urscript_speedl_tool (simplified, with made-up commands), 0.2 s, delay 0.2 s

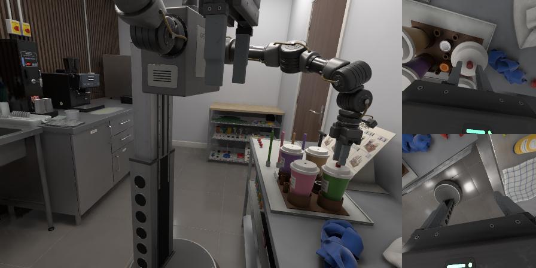R 39 3 320, 0 100 0, -40 0 -92, 110. L 496 269 714, 0 100 1, -15 0 -99, 32. Base. Camera 463, 1 27 96, 100 -5 0

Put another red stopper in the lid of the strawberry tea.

right: speedl(in_tool([0.000, 0.000, 0.000, 0.00, 0.00, 0.00]), a=5)
right: rq_move(0)
left: speedl(in_tool([-0.054, -0.217, -0.033, 0.00, 0.00, 0.00]), a=5)
left: rq_move(180)
set_base([0.000, 0.000, 0.00])
